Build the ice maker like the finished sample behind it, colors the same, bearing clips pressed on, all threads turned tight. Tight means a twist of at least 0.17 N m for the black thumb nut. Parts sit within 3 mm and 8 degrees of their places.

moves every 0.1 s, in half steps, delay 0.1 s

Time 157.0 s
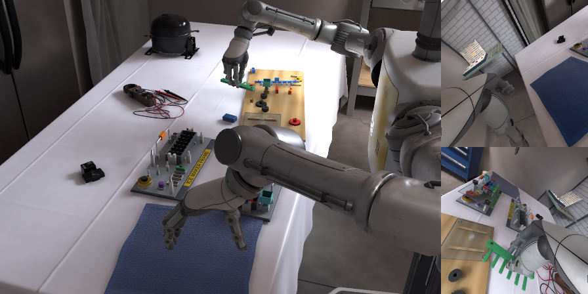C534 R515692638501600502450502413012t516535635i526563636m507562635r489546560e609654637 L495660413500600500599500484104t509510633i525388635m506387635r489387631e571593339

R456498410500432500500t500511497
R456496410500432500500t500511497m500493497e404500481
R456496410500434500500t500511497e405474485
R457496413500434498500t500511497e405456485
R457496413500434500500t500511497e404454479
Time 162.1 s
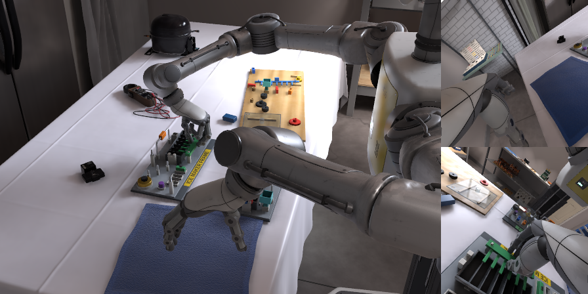C534 R483710575497600501596503473012t516534635i526563636m507562635r489546560e536636607 L495660412500600500599500484104t509510633i525388635m506387635r489387631e572593339

Ri499501500
Rm500501500
Rt500499500i500502500m500501500
Rt500497500i500504500m500504500
Rt499495500i500504500m500504500
R502498500
Rt500498500
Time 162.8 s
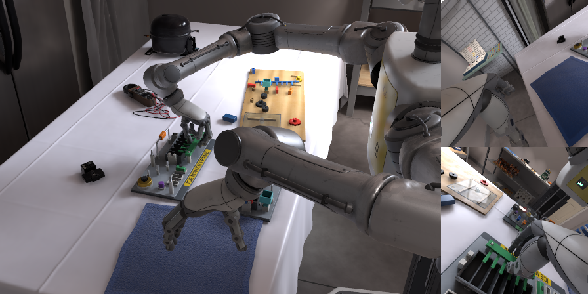C534 R483710575497600501596503473022t515529635i525567636m507567636r489546560e536636607 L495660412500600500599500484104t509510633i525388635m506387635r489387631e572593339

hold
hold
R502494500t500501500
R502480500t500502500i500501500m500501500r500499503
R502470500t501504500r500499506
R502476502r500499506
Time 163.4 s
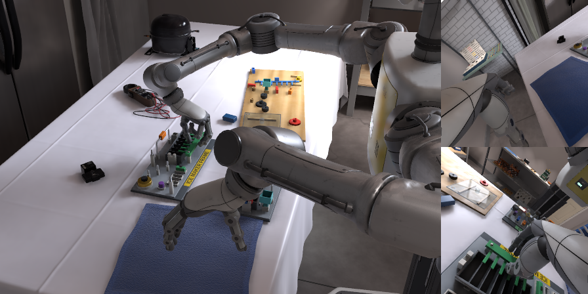C534 R483708575497600501596503473023t515529635i525568636m507567636r489546561e536635607 L495660412500600500599500484104t509510633i525388635m506387635r489387631e572593339

Rr500499506
Rt500501500i500499500r500499505
R502500500t500501500r500498504
R504496500t500501500
R504480500t500501499
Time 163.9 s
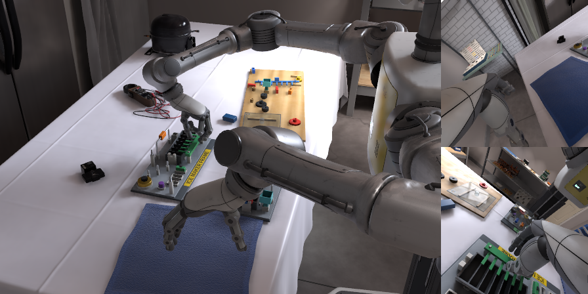C534 R482706575497600501596504473020t515532635i525568636m507568636r489544570e536634608 L495660412500600500599500484104t509510633i525388635m506387635r489387631e572593339

R502462500e496474500
R502444500e492446497
R502430500e496442500
R502414500e498440500 Le492502501
R504408500e500434498
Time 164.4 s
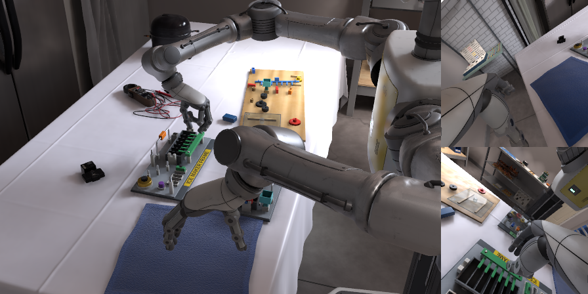C534 R482695575496600501596504473019t516533634i525568636m507568636r489543571e536625609 L495660412500600500599500484104t509510633i525388635m506387635r489387631e572592339

R502408502e499432494
R502418500e499436490
R502432500e497446488
R502446500e497464490
R502470502e497486494
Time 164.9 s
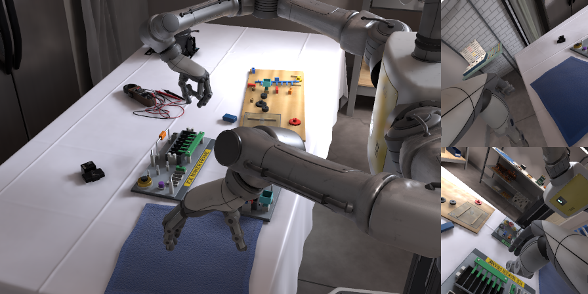C534 R483674575496600501596504473019t516533634i525568636m507568636r489543571e538608608 L495660412500600500599500484104t509510633i525388635m506387635r489387631e572593339

hold
hold
hold
hold
R504500500
R504504498500504500500
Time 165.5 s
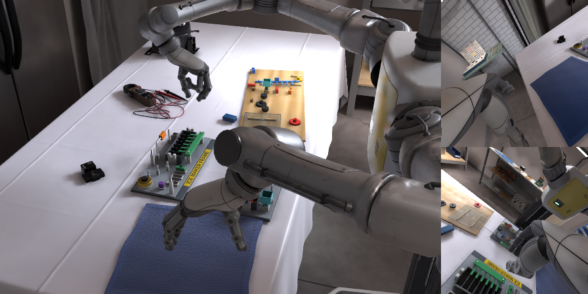C534 R483670575497600501596503473019t516533634i525568636m507568636r489543571e538606608 L495660412500600500599500484104t509510633i525388635m506387635r489387631e572593339

R502510498498508502500e500520504
R502514496496512504500e503530510
R504518496496516504500e506538515
R506520497496520504500e508540517
R506522497494524503500e516552522
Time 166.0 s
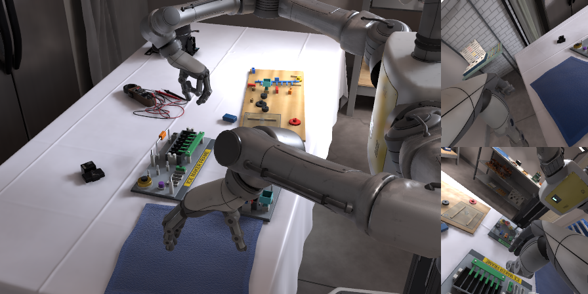C534 R483673574495600500593504465019t516533634i525568636m507568636r489543571e539610610 L495660412500600500599500484104t509510633i525388635m506387635r489387631e572593339

R506524499494528503500e521560525
R508524503494534503500e527564527
R509522507492540503500e535564530 Le494504503
R511520513490546503500e541566533
R511516523490550503500e549572534
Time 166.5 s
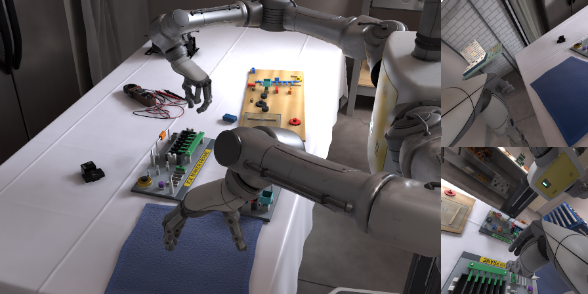C534 R484679574492600496580504440019t516533634i525568636m507568636r489543571e546625617 L495660412500600500599500484104t509510633i525388635m506387635r489387631e572593339

R514512534492556501500e558572535
R517508544490560499500e570568536
R520504555490564499500e577566535
R525498567490568497500e587562534
R529490578488572497500e591558530
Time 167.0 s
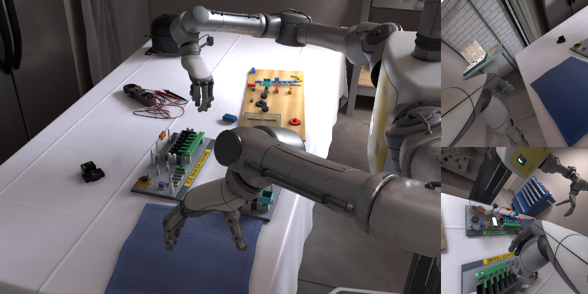C534 R487682583489599493540498408019t516533634i525568636m507568636r489543571e562642627 L495660412500600500599500484104t509510633i525388635m506387635r489387631e572593339

R534482588489576495500e598550527
R541478597489578495500e602544524
R549474604489578495500e606536520
R556476607491576495500e605528516
R564482608491572491500e604524510
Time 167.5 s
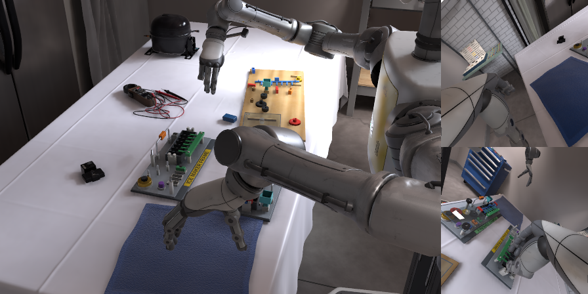C534 R496678606488599491473488405019t516533634i525568636m507568636r489543571e589654634 L495660412500600500599500484104t509510633i525388635m506387635r489387631e572593339

R571494607493570489500e602520505
R577504605493568487500e601518499
R585512602495566487500e599516495
R591516601498564486500e598510491
R596516597498562486500e594504488
